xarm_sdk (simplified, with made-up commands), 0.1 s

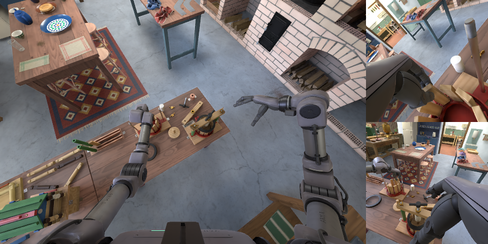R 461 -291 459, -26 42 -87, 86 52 0, 96, tips 15 -12 123, 26 105 124, 5 106 125, -16 106 122, -40 102 103. L 608 269 151, 2 -1 -100, -98 -17 -1, 6, tips 15 -36 124, 21 -57 125, 5 -56 125, -12 -43 56, -28 -40 51. Base. Head 0 69. Camera 216 0 981, 36 0 -93, 0 -100 0
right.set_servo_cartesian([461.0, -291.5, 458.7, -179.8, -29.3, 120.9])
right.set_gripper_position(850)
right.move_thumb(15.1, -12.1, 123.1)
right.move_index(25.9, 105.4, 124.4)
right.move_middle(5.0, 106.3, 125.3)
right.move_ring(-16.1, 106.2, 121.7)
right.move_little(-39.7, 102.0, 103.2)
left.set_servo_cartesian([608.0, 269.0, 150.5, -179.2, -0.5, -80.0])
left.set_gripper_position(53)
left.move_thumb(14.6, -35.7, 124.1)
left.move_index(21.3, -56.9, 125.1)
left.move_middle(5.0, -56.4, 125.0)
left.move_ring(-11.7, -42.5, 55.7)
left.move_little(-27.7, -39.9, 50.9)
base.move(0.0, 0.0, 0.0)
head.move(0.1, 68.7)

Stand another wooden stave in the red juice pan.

right.set_servo_cartesian([460.9, -291.4, 458.5, -179.8, -29.3, 120.9])
right.move_thumb(15.0, -12.0, 123.1)
left.set_servo_cartesian([608.0, 269.0, 145.5, -179.2, -0.5, -79.9])
left.set_gripper_position(0)
left.move_thumb(17.6, -54.9, 116.8)
left.move_index(20.3, -47.2, 121.3)
left.move_middle(5.0, -47.7, 120.6)
left.move_ring(-11.6, -42.6, 55.6)
left.move_little(-27.3, -39.2, 51.5)
base.move(0.0, 0.1, 0.0)
